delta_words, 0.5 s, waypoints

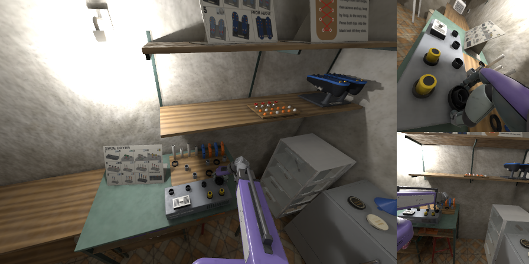R 147 821 531, 0 100 0, -96 0 28, 57, tips 15 12 122, 23 85 123, 6 83 123, -8 31 76, -18 31 68. Base. Camera 922, 0 60 80, 100 0 0

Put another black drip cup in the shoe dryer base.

R left 1 up 8 away 1 open 14t500492500i500507500m500509500r500501502l500501502 B500500500
